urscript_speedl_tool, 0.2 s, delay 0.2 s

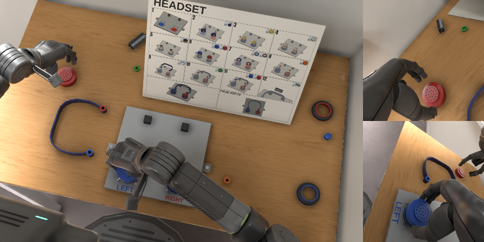R -127 1040 264, 0 100 -2, -87 1 49, 50, tips 15 13 124, 23 79 126, 6 79 125, -9 40 61, -21 40 55. L -318 1035 545, 0 100 0, -46 0 -89, 61, tips 15 -9 125, 24 -85 126, 6 -84 126, -10 -40 66, -21 -39 60. Base. Camera 1083, 1 93 36, 100 -1 0

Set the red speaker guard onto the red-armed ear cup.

speedl(in_tool([-0.001, -0.002, -0.002, -0.04, -0.02, 1.29]), a=5) # right
rq_move(160) # right
set_thumb([0.000, 0.000, 0.000]) # right
set_index([0.000, 0.000, 0.000]) # right
set_middle([0.000, 0.000, 0.000]) # right
set_ring([0.000, 0.000, 0.000]) # right
set_little([-0.001, 0.004, -0.005]) # right
speedl(in_tool([0.000, 0.000, 0.000, 0.00, 0.00, 0.00]), a=5) # left
rq_move(93) # left
set_thumb([0.000, 0.000, 0.000]) # left
set_index([0.000, 0.000, 0.000]) # left
set_middle([0.000, 0.000, 0.000]) # left
set_ring([0.000, 0.000, 0.000]) # left
set_little([0.000, 0.000, 0.000]) # left
set_base([0.000, 0.000, 0.00])
